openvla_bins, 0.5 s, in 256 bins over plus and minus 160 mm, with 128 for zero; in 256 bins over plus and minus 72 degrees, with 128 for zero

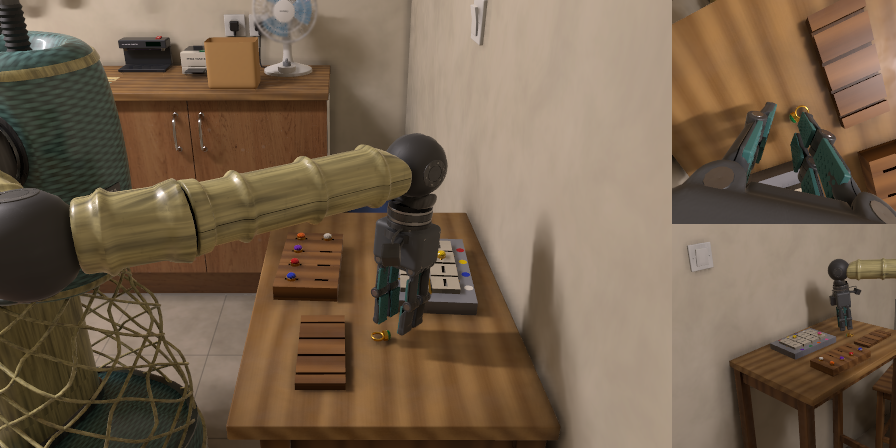R 94 134 895, -6 93 37, -76 -28 59, 32. Camera 571, 0 -89 -45

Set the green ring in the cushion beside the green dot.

130 131 135 131 184 151 72
